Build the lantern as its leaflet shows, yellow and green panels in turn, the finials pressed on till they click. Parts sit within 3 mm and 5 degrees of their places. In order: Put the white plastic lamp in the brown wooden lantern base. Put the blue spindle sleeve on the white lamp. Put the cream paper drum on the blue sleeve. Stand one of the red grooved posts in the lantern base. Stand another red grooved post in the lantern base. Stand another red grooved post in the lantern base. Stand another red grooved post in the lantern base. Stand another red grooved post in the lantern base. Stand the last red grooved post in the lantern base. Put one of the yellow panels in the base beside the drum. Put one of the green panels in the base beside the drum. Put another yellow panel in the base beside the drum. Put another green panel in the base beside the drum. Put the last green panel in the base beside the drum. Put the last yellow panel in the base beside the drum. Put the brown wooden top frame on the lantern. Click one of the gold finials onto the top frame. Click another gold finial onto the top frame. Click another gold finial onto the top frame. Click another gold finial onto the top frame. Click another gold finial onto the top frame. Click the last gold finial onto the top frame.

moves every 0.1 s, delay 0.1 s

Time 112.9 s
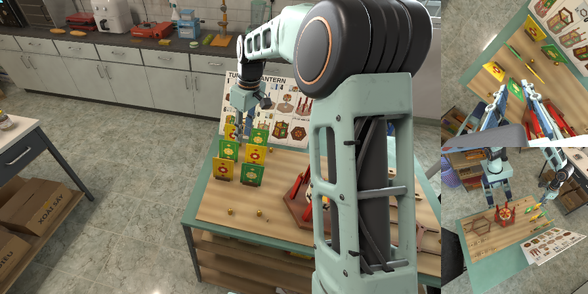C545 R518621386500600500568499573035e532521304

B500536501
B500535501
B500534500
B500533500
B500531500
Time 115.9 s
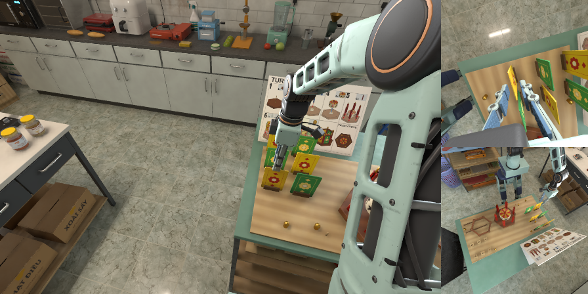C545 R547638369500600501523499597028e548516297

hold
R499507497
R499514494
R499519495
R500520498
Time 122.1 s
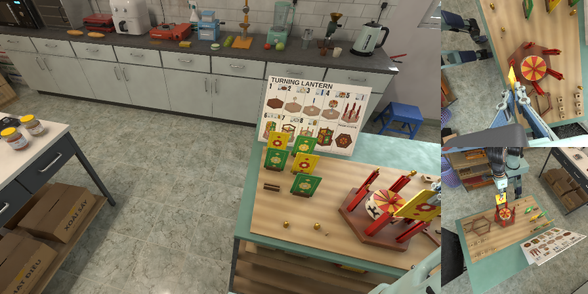C545 R627611318500600500523500597003e564506268

R500505500
R500505500
R500505500
R500504500
hold
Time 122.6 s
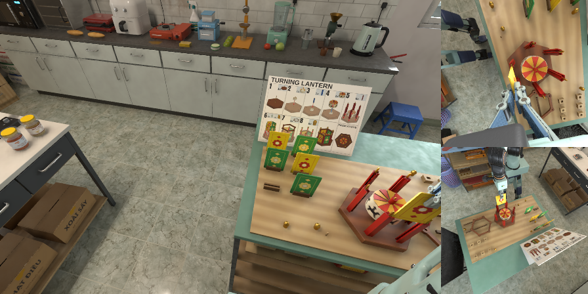C545 R627613318500600500523500597003e565506269

R500500500
hold
R500501500
R500510500
R500523500
R500531501
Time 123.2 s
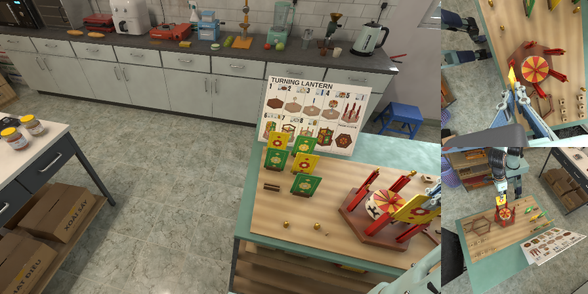C545 R627618319500600500523500597003e566507271

R500534500
R500535500
R501534500
R500531500
R500527500e508508512
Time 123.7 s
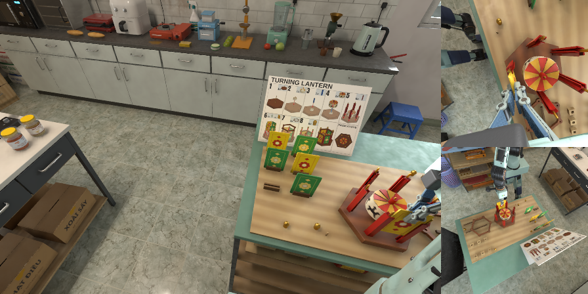C545 R627637319500600500523500597003e573512277

R500520500
R500513500
R500507500
hold
hold
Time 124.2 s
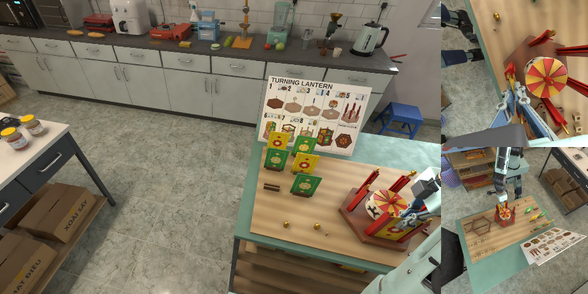C545 R628643319500600500523500597003e575514280

R500502500
R500501500500500500515
hold
hold
hold
R500497500
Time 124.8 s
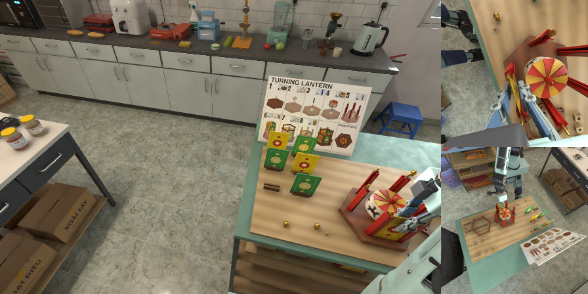C545 R627643319500600500523500597021e575514280

R500485500
R499471500500500500507
R495458504
R488455510
R474468521
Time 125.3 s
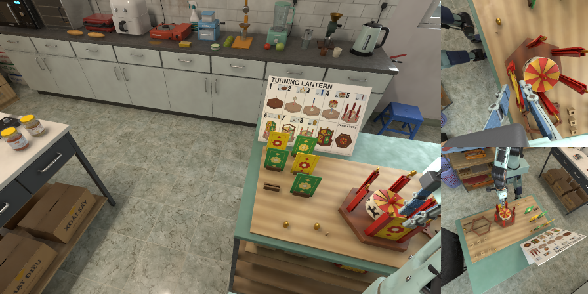C545 R626629320500600501523499597028e567509274

R461487531
R454498537
R455501537
R455504536
R455508537
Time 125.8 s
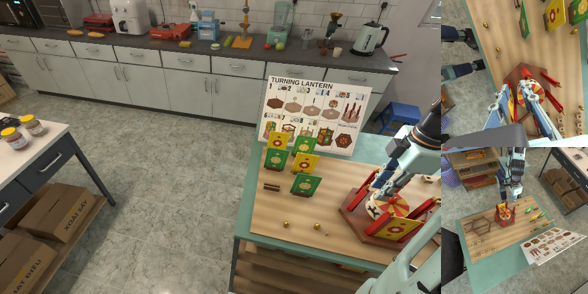C545 R604624337500600500523500597028e559507277

R455512536
R456514535
R457516535
R461517532
R473520522
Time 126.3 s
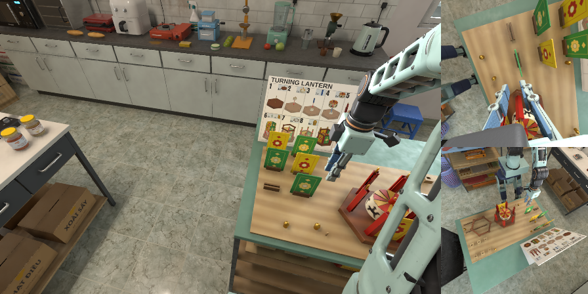C545 R580631356500600500523500597028e555512289

R486521511
R496514504501500500500
hold
hold
R500500500
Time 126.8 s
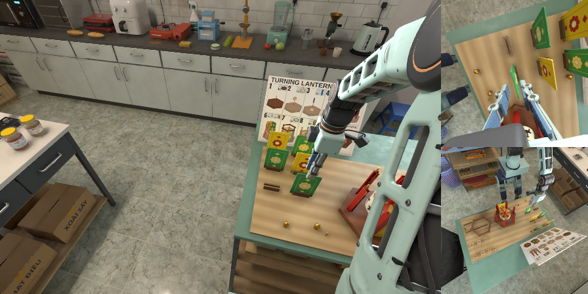C545 R574638361501600500523500597028e555514293

R500502500
R501507499
R502513498
R501518499
R500520500
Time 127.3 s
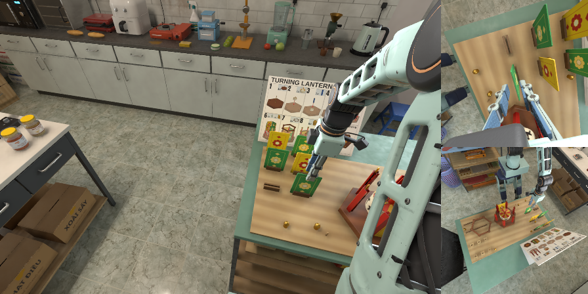C545 R574642361500600500523499597028e556516296

R500519500
R500517500
R500510500
hold
hold
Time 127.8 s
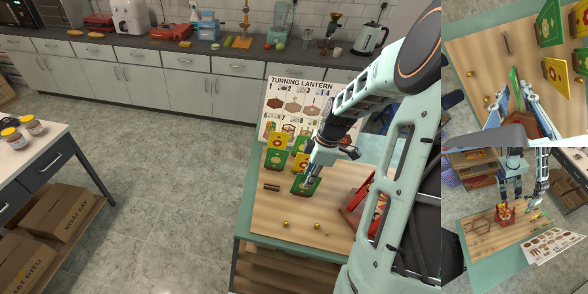C545 R574650360500600500523500597028e557519299

R500499500500500500472
hold
hold
hold
hold
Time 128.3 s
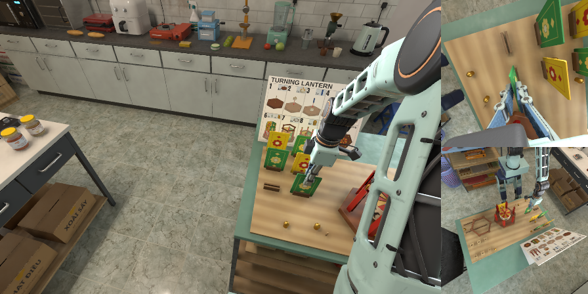C545 R574650361500600501523499597004e557519299

hold
hold
hold
R499491498
R499482498
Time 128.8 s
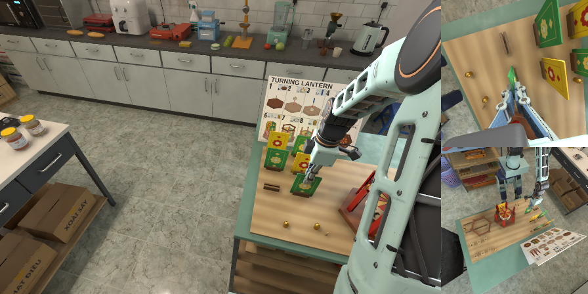C545 R574649361501600501523498597003e557518298

R500477498
R501475498
R509467499e495490486
R519461498
R531459498
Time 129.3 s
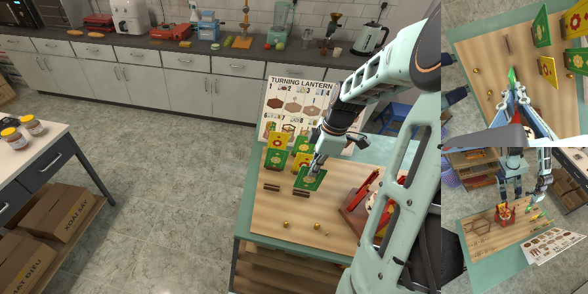C545 R577634360500600501523499597003e555513290

R541460497
R544461497
R544461497500500500500
R545461497
R546464497
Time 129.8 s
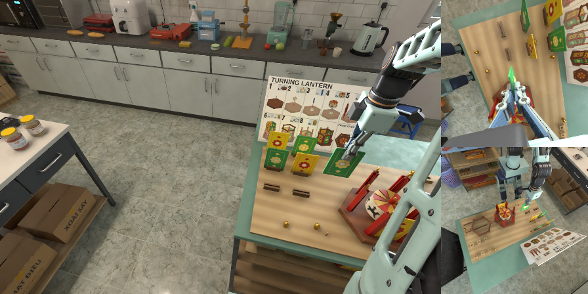C545 R599612359500600501523499597003e561511285

R550472497
R554481496
R556489496
R554495496
R540506498
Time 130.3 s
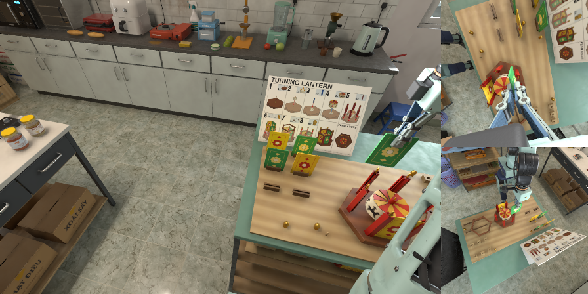C545 R627600357500600500523500597003e574519290

R522515499
R508512500
hold
hold
R500500500
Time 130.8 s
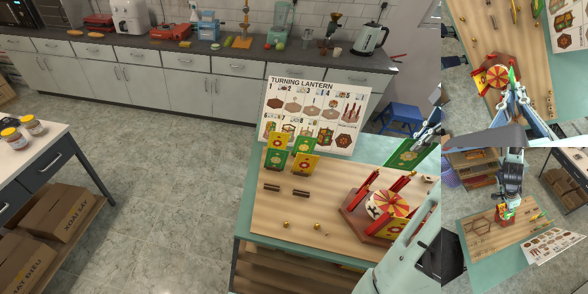C545 R636604357500600500523500597003e578521291

hold
R501502501499499500500
R501503501498498500500
R500505501
R500505500
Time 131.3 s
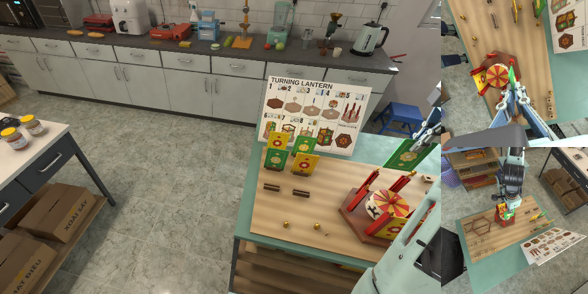C545 R636605357500600498521501598003e578523293

R500506499
R500506500
R500506500
R500505500
R500505500
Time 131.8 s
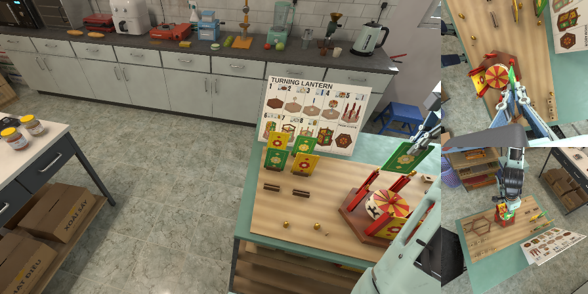C545 R636608357500600499522501598003e579523293

R500506500
R500506500
R500506500
R500505500
R500505500
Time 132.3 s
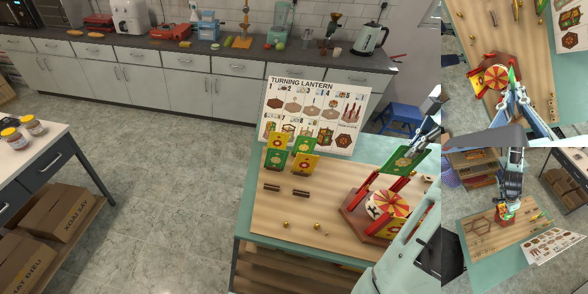C545 R636611357500600499522501598003e579523293

R500506500
R500506500
R500504500
hold
hold
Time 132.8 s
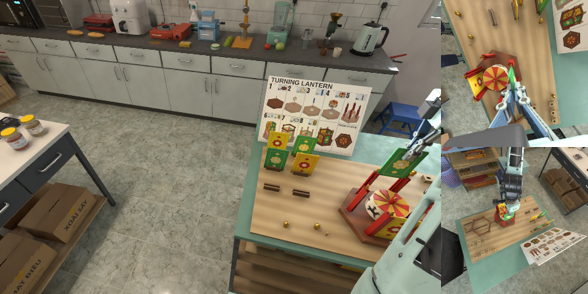C545 R636614357500600498522501598003e579524294

R500502500
R500513500
R500525500
R501532500
R500534500
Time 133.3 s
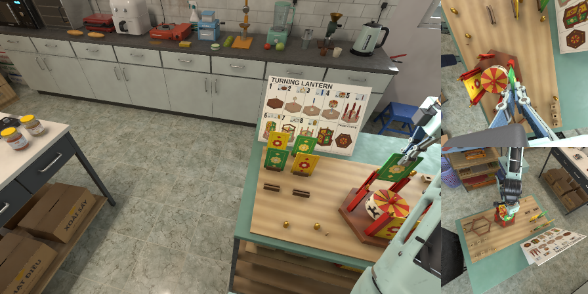C545 R637623357500600498522502598003e581526295

R500534500
R500533500
R500530500
R500526500e502509508
R500519500
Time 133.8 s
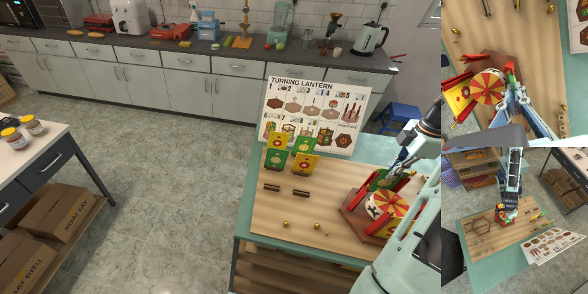C545 R637640357500600499522501598003e583531299

R500512500
R500506500
hold
R500503500
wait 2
R500502500
R500502500500500500515
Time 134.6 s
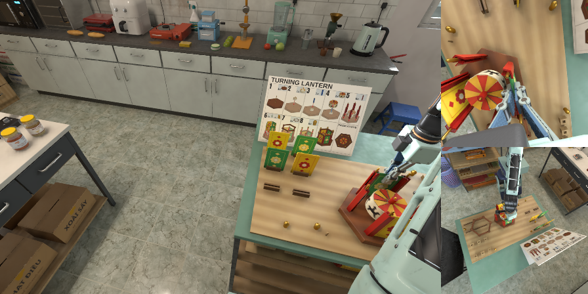C545 R637643357500600499521501598003e584532300

hold
R500501500
hold
R500496500
R500483500
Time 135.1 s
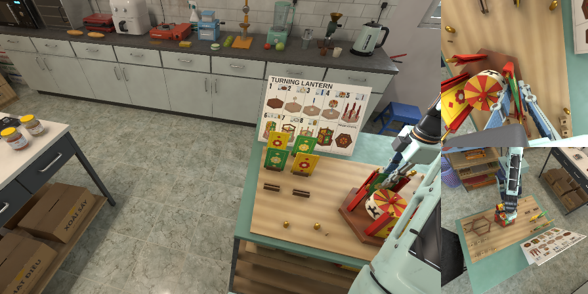C545 R637643357500600499521501598021e584532300

R498468500500500500507
R491456504
R480455510
R464472519
R450492526500500500500
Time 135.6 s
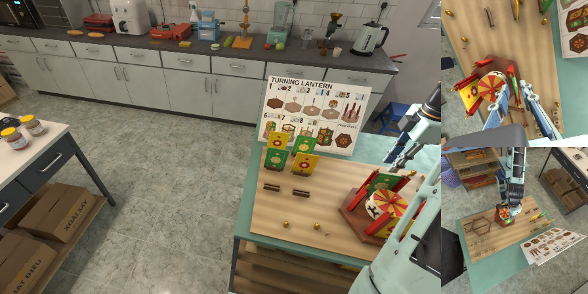C545 R628623361501600499522501598028e576524297

R443505530
R443510529500501500500
R444513528
R445513528
R445513528501500501500
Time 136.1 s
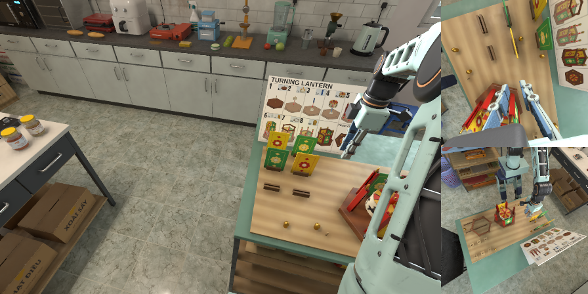C545 R597628377501600499523500597028e564524303

R448515527e479507516
R464519518
R480522510
R494515503
R499505501
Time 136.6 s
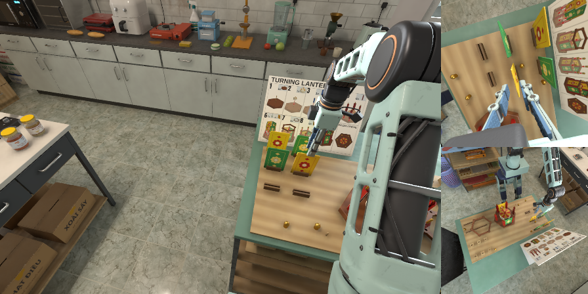C545 R580638385501600500523500597028e557528309

hold
hold
R500507500500501500500
R500514500
R500519500
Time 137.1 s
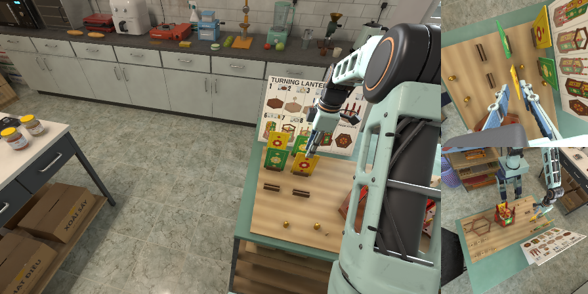C545 R580641385500600500523500597028e558529310

R500520500
R500520500
R500517501
R500510500
hold
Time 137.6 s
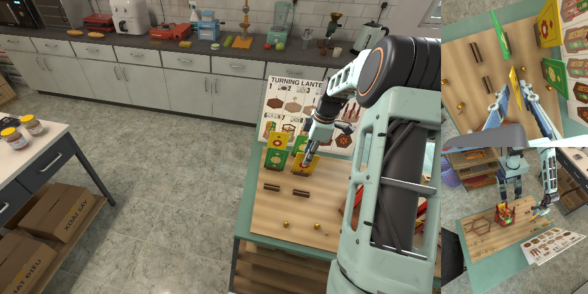C545 R580650385500600500523500597028e559533313

hold
R500499500500500500472
hold
hold
hold
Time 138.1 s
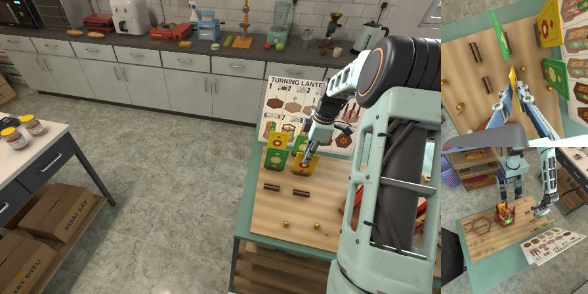C545 R580650385500600500523500597004e559533313

hold
hold
hold
hold
R499492498
R499482498
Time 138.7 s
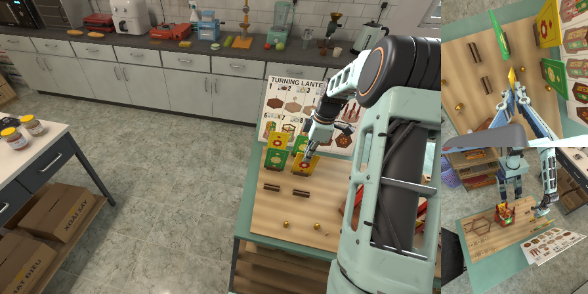C545 R580649385501600501523499597003e558532312

R500476498
R502474498
R509467495500504500500
R518459489500508500500
R529456482500513501500
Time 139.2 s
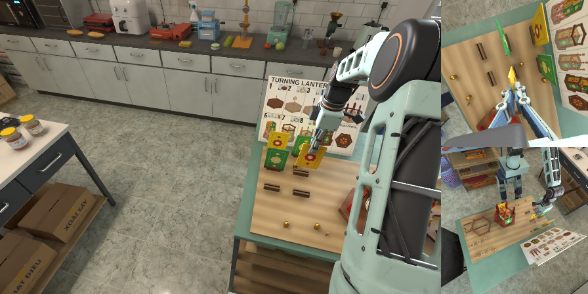C545 R584631383501600501529499596003e558525306

R537458477499516501500
R541459475499517500500
R541459475499517500500
R541461475500517500500
R544464473500518500500
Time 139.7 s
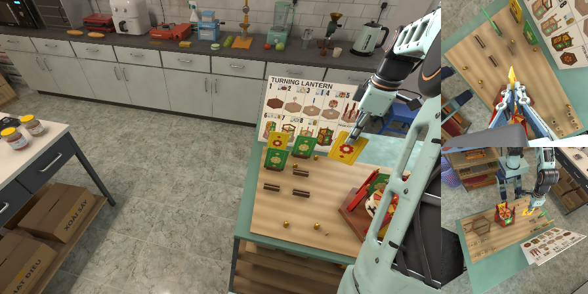C545 R606609370500600501558499582003e563517295

R547475471499520500500
R551485469499522500500
R553493467499523500500e515504497
R554495467500523500500
R553496468500523499500
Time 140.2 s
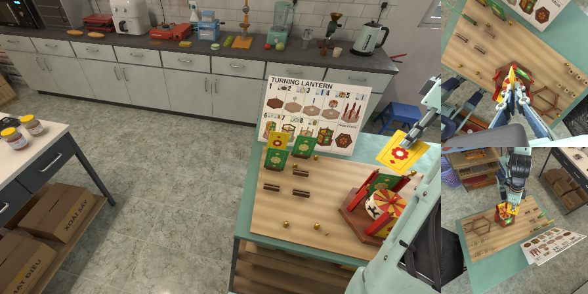C545 R633600353500600501586500552003e571518291

R551498469500522499500
R536507477500516499500
R520515487500509500500
R508512495
hold
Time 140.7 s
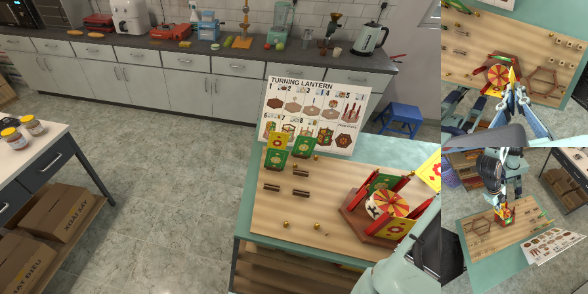C545 R650604342500600501596500528003e579522291

R500500500
hold
R500501501499500500500
R501502502
R501503503499500499500
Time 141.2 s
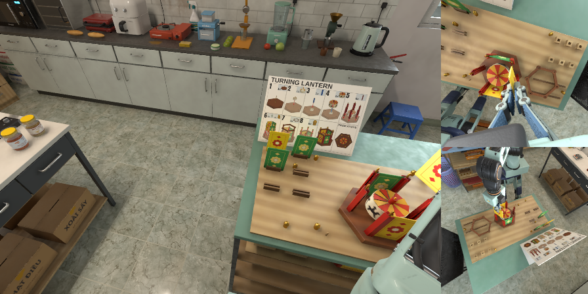C545 R651604343500600500596500529003e580523292

R501504503
R501505501499500500500
R501506500
R500506500
R499505500
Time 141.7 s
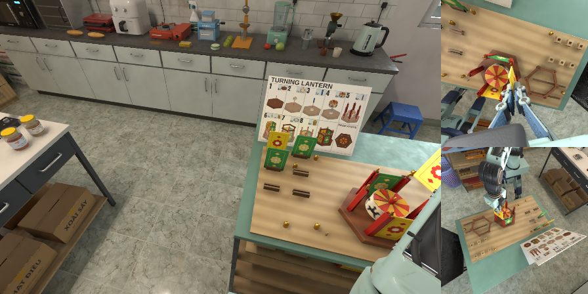C545 R651607344501600498596500528003e580524293

R499505500
R500505500
R500506500
R500506500
R500506500
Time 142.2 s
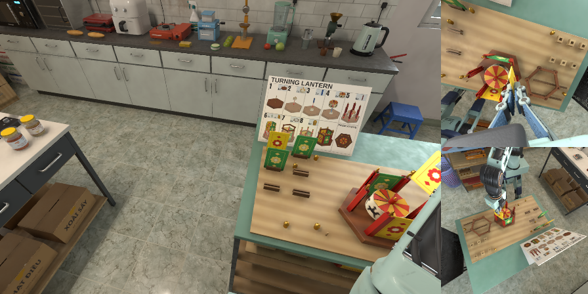C545 R651610344501600499596500529003e580524293

R500505500
R500505500
R500506500
R500506500
hold
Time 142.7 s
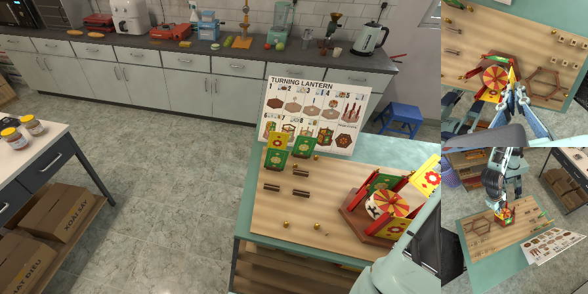C545 R651613344501600499596500529003e581525294

R500501500
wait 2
R500513500
R500526500
R501533500
R501533501
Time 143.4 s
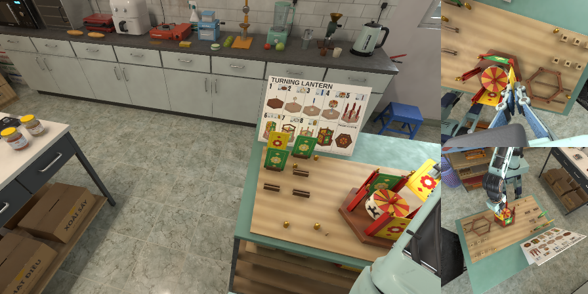C545 R651621344501600498596500529003e582527295

R500534500
R500534500
R500530500
R500525500
R500519499
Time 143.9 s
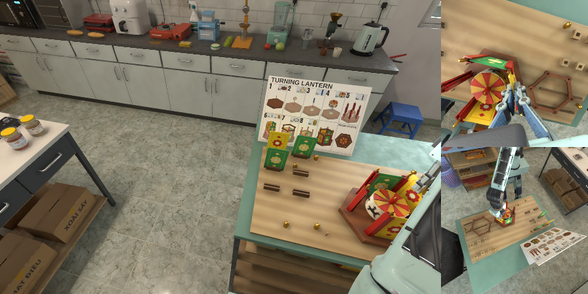C545 R651638344500600499596500529003e586532299

R500513500
R500506499
hold
hold
R500500500500500500500
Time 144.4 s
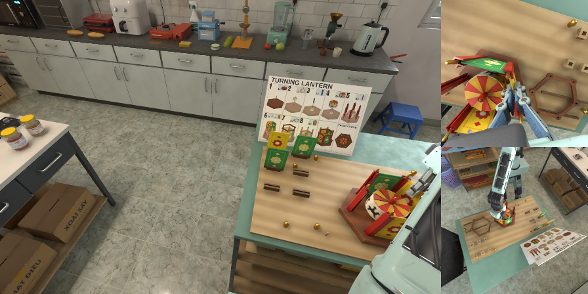C545 R651643344501600499596500529003e586533299

hold
hold
hold
R500500500500500500515
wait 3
R500499500
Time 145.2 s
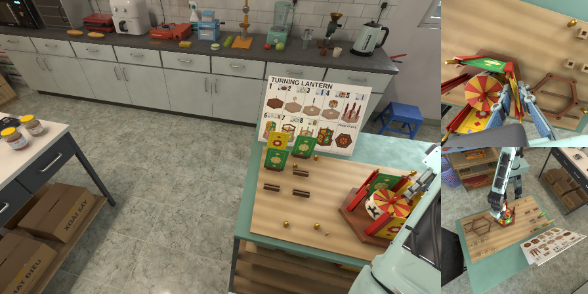C545 R651643344501600499596500529021e586533299

R500487500
R500471500499500500507
R492458504499498500500
R480455509500494500500
R464468518500489500500
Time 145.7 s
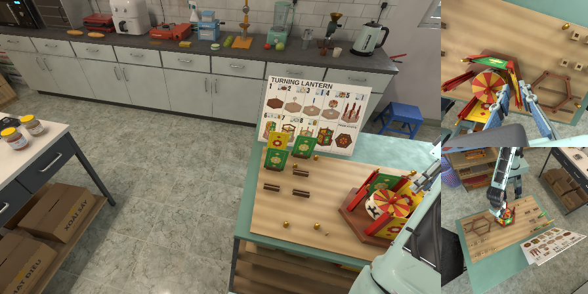C545 R649629345501600499595500531028e581526296

R449487525500485500500
R443499529499483501500
R441501530500482501500
R442502530500481500500
R442504529500481500500
